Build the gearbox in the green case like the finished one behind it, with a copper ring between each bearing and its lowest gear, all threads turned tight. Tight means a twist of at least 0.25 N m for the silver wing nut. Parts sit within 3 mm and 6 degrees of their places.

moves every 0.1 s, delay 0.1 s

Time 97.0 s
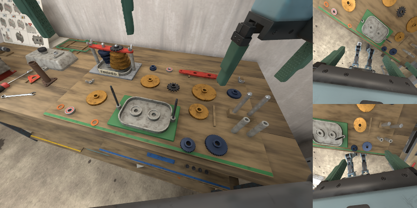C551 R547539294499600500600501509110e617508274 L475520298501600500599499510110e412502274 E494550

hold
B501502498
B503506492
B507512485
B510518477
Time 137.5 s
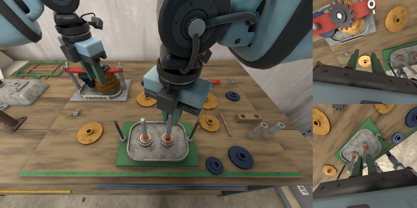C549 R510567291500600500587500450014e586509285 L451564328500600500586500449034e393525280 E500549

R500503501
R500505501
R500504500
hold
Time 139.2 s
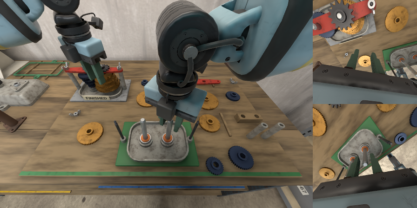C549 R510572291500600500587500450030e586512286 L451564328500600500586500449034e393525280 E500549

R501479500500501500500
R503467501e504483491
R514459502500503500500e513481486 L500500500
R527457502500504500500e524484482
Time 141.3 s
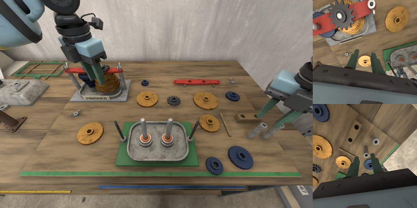C549 R582574296500600500570500429033e639531246 L451564328500600500586500449034e393526281 E500549

R501508498
R501513497
R501515498
R500516500
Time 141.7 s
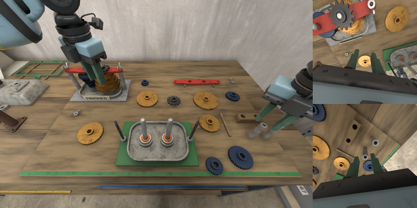C549 R582579295500600500570500429033e640532246 L451564328500600500586500449034e393526281 E500549

R500515500e500500499
R500513500e501499498
R500509500e501502499
R500505500
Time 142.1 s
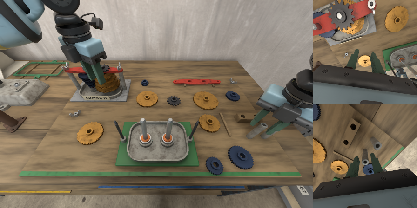C549 R582585295500600500571500429033e640533245 L451564328500600500586500449034e393526280 E500549

hold
R500500500
R500500500500500500467
hold
hold
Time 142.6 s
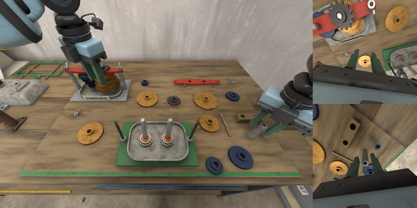C549 R582586295500600500570500429031e640534245 L451564328500600500586500449034e393526281 E500549

hold
hold
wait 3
R500494500
R500487500
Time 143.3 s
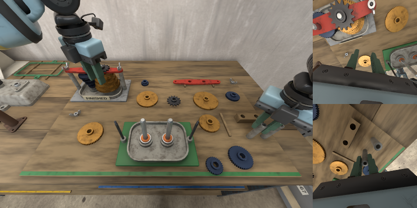C549 R582586295500600500570500429017e640534245 L451564328500600500586500449034e393526281 E500549

R498480500
R494473499
R481467498
R468464497
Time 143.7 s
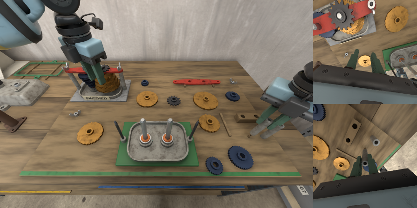C549 R581577295500600500570500429017e639531246 L451564328500600500586500449034e393526281 E500549

R459466497500500499500e478471527
R454470496
R452473496
R451474496
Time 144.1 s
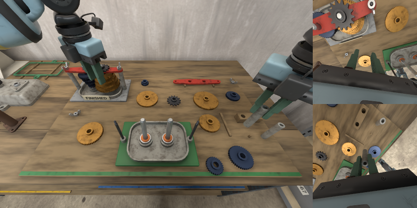C549 R564562293501600500570500429017e630520257 L451564328500600500586500449034e393525280 E500549

R451475496e463472525
R451476496e462472521
R452481496e461476519
R455488496
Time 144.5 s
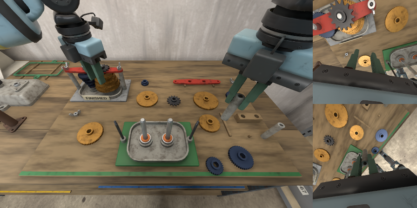C549 R542550292500600500570500429017e614508269 L451564328500600500586500449034e393525280 E500549

R469498497
R485507499
R496508500
hold
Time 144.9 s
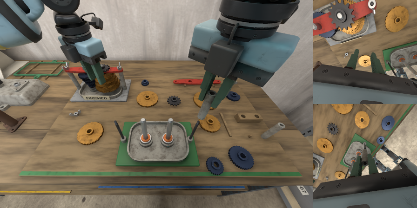C549 R528549291500600500570500429017e602503275 L451564328500600500586500449034e393525280 E500549

hold
hold
R501501500500500501500
R502503499
R502506499
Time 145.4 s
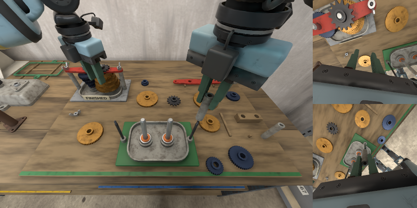C549 R528550291499600500570500429017e603504275 L451564328500600500586500449034e393525280 E500549

R500509500
R500511500499500500500
R500513500
R500512500
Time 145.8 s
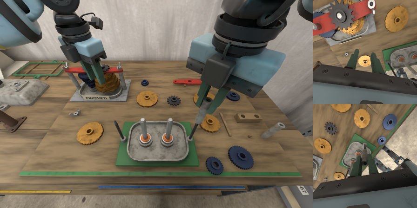C549 R528553290499600500571500429017e603506275 L451564328500600500586500449034e393525280 E500549

R500509500
R500505500
hold
hold
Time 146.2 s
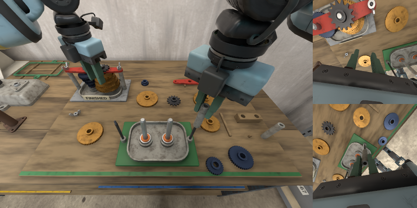C549 R528558290499600499570500429017e604508276 L451564328500600500586500449034e393525280 E500549

hold
R500508500e500500500
R500517500e502503501
R500526500
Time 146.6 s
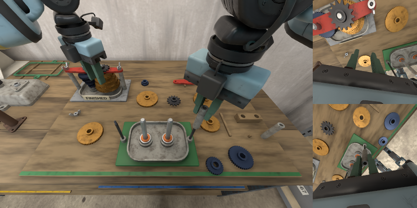C549 R528560290499600499570500429017e604508277 L451564328500600500586500449034e393525281 E500549

R500533500
R500533500
R500526500500500501500
R500518499
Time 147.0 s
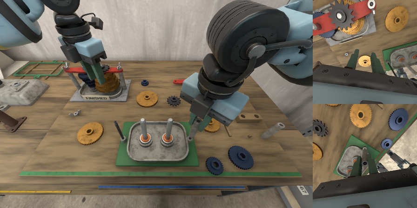C549 R528574290499600499570500429017e604514279 L451564328500600500586500449034e393525280 E500549

R500511500
R500505500
hold
hold
R500500500500500500515 L504494505
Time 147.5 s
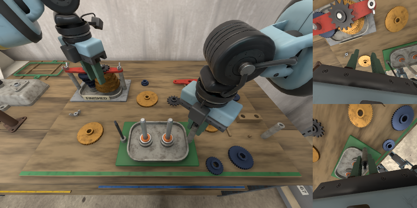C549 R528578290499600499571501429017e605517280 L451564328500600500586500449034e393525281 E500549

R500499500 L511488512
R500497500 L524486525502500499500
R501494501e500493497 L535489538503500499500
R505490508e501494496 L541494545503500499500
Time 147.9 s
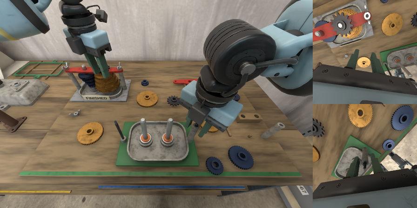C549 R528577290499600500571501429032e605516280 L458559336501600502586500450034e406523287 E500549

R509489516 L543498547503500498500
R513496524500500500500 L538503541503500498500
R517504530 L532507535503500499500
R518508535 L529513533504500499500
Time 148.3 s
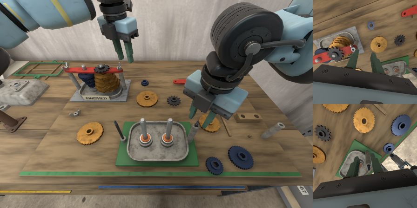C549 R532574297499600499571500429032e607516279 L473558353503600504586499450034e425523292 E500549

R522511540e506511500 L527530530504500499500
R525515546e505512501 L523546526503500499500
R526517549501500499500e502513503 L514556517502500499500
R526517548e498512505 L506556507502500499500
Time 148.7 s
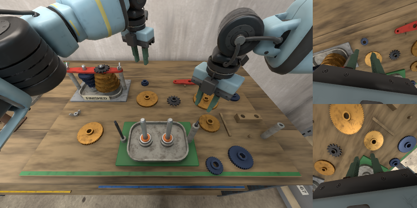C549 R542579314499600499571500429032e610522279 L485570365505600508586500450034e446529294 E500549

R524517545e496511506 L501543502
R521516540 L499526501
R515515528 L501512500
R507513515
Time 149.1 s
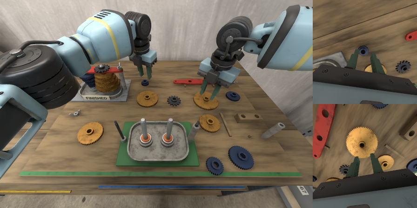C549 R553586334500600499570500429032e608527281 L486589367506599510586500450034e445539295 E500549

R502506506 L500500500
hold
hold
R500500500
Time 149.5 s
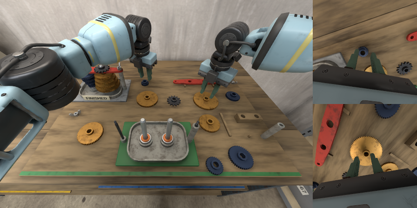C549 R555589338500600500571500429032e607529282 L487590367506599510586500450034e445539296 E500549

R500501500 L499501500
R502503499 L497503499
R503507498 L495507499
R502512498 L496511500e493502500
R502514499 L497514500e494503499
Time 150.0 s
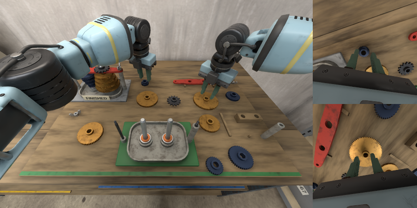C549 R556591337500600500571500429032e608530282 L485591367506599510586500450034e443540296 E500549

R501512500 L499511500
R500508501 L500508500
hold
L500502500
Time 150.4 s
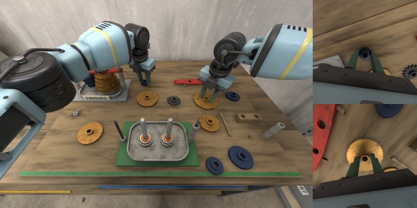C549 R556596337500600500571500429032e608532282 L485596367506599510586500450035e442542296 E500549

hold
L500501500500500499497
hold
L500500500500500500496
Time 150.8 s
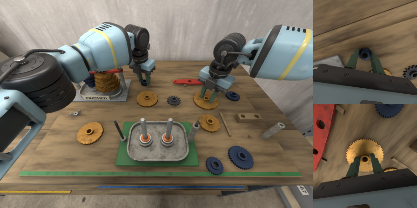C549 R556596337500600500571500429032e608532282 L485596367506599510586500450035e441542296 E500549

L500500500500500500509
L500500500500500500490
hold
hold
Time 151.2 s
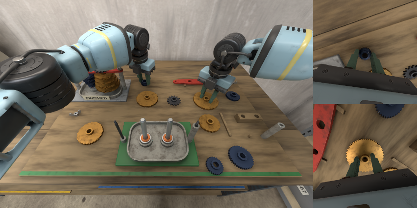C549 R556596337500600500571500429032e608532282 L485596367506599510586500450034e441542296 E500549

R500498500 L500499500
R500496500
hold
L500499500
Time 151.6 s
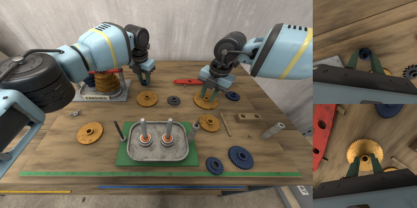C549 R556595337500600500571500429032e608532282 L485596367506599510586500450034e441542296 E500549

R500500500500500500468
hold
hold
hold
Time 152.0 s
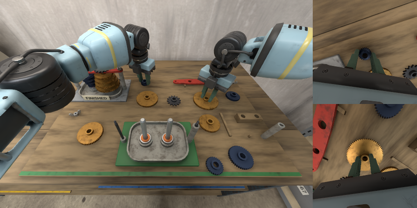C549 R556595337500600500571500429024e608532282 L485596367506599510586500450033e441542296 E500549

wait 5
R500491500 L500500500500500500510
R499480499500501500500 L500500500500500500508
R495462495501503500500 L500499500
R489449489500505500500e498475495
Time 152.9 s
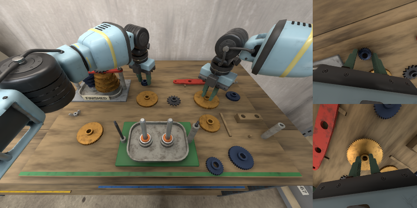C549 R556592337500600500570500429023e608530282 L485596367506599510586500450043e441542296 E500549

R480448480500508500500e495471495 L500497499
R471456471500510500500 L500495499500499500500
R466465464500511500500 L500491500499495501500
R463472461500511500500 L500487501498491501492
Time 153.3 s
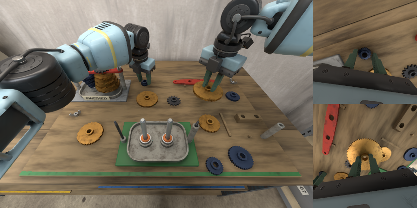C549 R548572329500600500561500421023e607520280 L485595367506599510587500450041e441541296 E500549

R461477459500511500500 L501487500497485502500
R460478458500512500500e481477500 L500490501496480502500
R461478459500512500500e478475499 L500495500497486501500
R461479459500512500500
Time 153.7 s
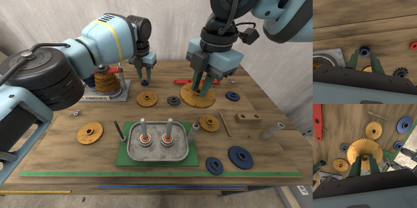C549 R531561311500600500547500412023e600511280 L485590367502600506595500470033e450539295 E500549

R460484460500512500500e473489506
R463491463500511500500e473493507 L500500500
R475501474499508500500e480494504
R487508487500505501500
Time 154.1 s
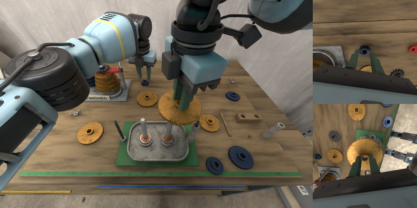C549 R514555294501600500530500405023e589504281 L485590367502600506597500474033e452539295 E500549

R496507496
R500501499500501500500
R500498500
hold
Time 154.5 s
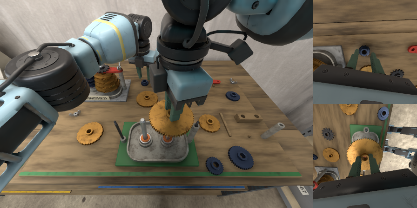C549 R510558290500600500526500403023e586504282 L485590367502600506597500474033e452539294 E500549

hold
R500499500 L499503500
R500501500 L499507499
R500505500 L499512499
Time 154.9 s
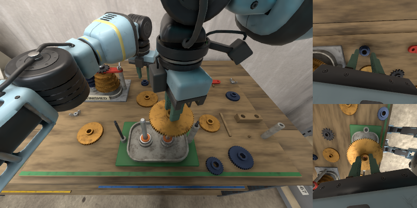C549 R510558290500600500526500403023e586504282 L485590367502600506597500474033e451539295 E500549

R500507500 L499514500
R500508500 L500512500
R500507500 L500508500
R500504499 L500504499
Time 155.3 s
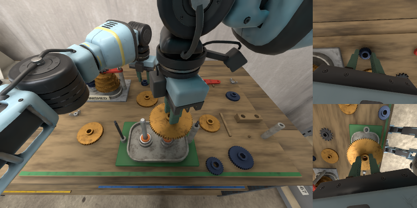C549 R510562291500600500526500403023e586505283 L484596367502600506597500474033e450542295 E500549

hold
R500498500 L500503500
hold
hold
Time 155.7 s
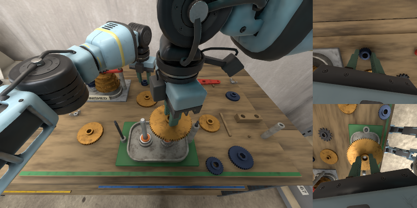C549 R510563290500600500526500403023e586506284 L485596367502600506597500474034e450542295 E500549

R500504500 L500500500
R500511500 L500498500
R500520500 L500497500
R500525500e500510505 L500498499500500500466
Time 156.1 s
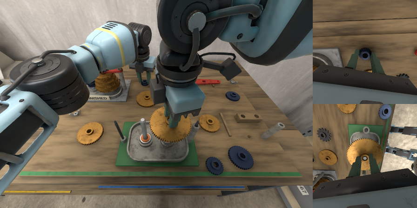C549 R510566290500600500526500403023e586507284 L484596367502600506597500474033e450542295 E500549

R500529499e499512506
R500529499e499512506
R500523500e499510505
R500516500e499509504
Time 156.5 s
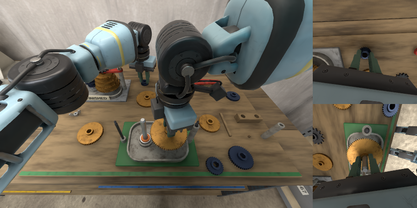C549 R510579290500600500526500403023e586513287 L484595367502600505597500474023e449542295 E500549

R500511499e499505502
R500507499e499502501
Re500500500
hold
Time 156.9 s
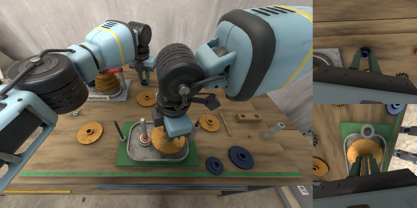C549 R510585290500600500526500403023e585516288 L484595367502600505597500474023e449542295 E500549

R500499500
hold
R500501500500500500511 L500498500
R500500500 L500492500
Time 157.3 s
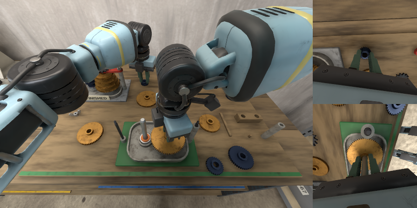C549 R510585290500600500526500403023e585516288 L484595367502600505597500474023e449542295 E500549

R500499500 L500482499500502500500
R500496500 L501469491500506500500
R500493499 L502460481500510500500e470476500
R500484499500499500500 L502463471500513500500e463474499
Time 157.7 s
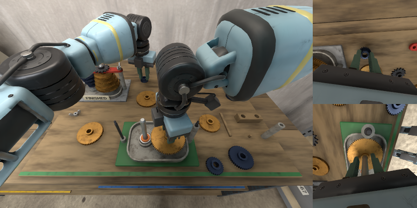C549 R510585290500600500526500403034e585515288 L485588365502600505595500470023e447538295 E500549

R500475500 L502471463500515500500
R500465501500498500500 L503475457500516500500
R500453501500496500500 L503479451499518500500
R505444501500495500500e506477486 L504478446499520500500
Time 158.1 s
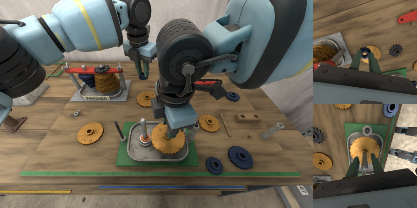C549 R510575291500600500528500404034e586511286 L486574351503600506587500450023e430529294 E500549

R515447500500493500500e513479484 L504480445499520500500e475488493
R530463502500490500500e526492485 L505480445499520500500e480487493
R546488504500487500500e541508486 L505480445499520500500e484489493
R556507504499486499500e550519484 L505481445499520500500e488490494
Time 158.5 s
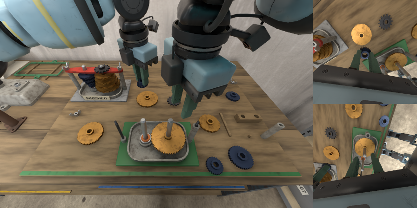C549 R517553291499600501538501408034e593504280 L488565327505600505568501427023e418524291 E500549

R559514504499486499500e551524480 L505481445499520500500e492489495
R558516504500486500500e549526476 L505484445499520500500e495491496
R557515504500486500500e546526472 L504489447499520500500e498493498
R558516504500486499500e542526469 L503497458499517500500e500497499
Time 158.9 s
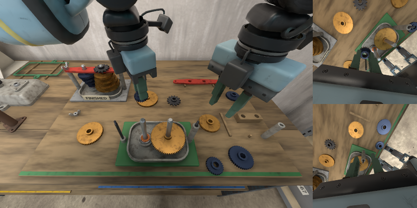C549 R542557292499600500557501418034e615513271 L490557303506600503543501410023e414519288 E500549

R557516504500486499500e539526466 L502507475499511500500
R557515504500486500500e534526464 L502510489499506500500
R557515504500486500500e530524462
R557516504500487499500e526523462
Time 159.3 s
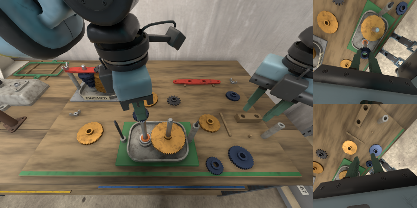C549 R568564294499600500573501432034e633525256 L491558290506600502526500403023e413519288 E500549

R553516504500487499500e520519465
R542516503500489499500
R527515502500493500500
R513510502500496500500
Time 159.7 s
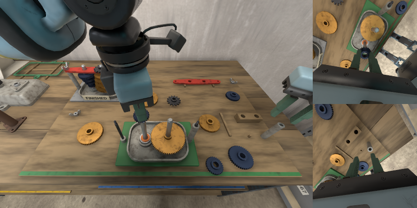C549 R591572295500600500585500447034e642534241 L492558290506600502526500403023e413520289 E500549

R504504501
R500501500
hold
hold
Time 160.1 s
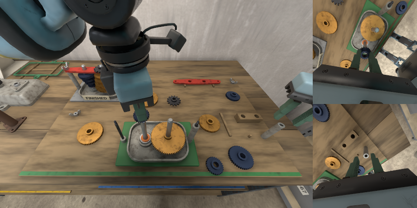C549 R594575295500600500587500450034e643536238 L492558290506600502526500403023e414520288 E500549

R500503499 L501501499
R500507498 L501503499
R501512498 L501506499
R501515498 L500508499
R500516499 L500510500
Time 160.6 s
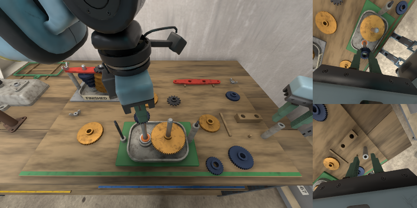C549 R594577295500600500586500450034e643537238 L492560290506600502526500403023e414520289 E500549

R500515500 L500509500
R500513500 L500505500
R500510500
R500505500 L500500500
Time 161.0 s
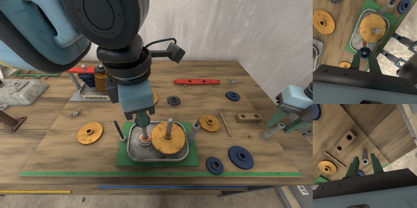C549 R595584294500600500586500450034e644538237 L492563290506600502526500403023e413522289 E500549

hold
hold
R500500500500500500466
hold
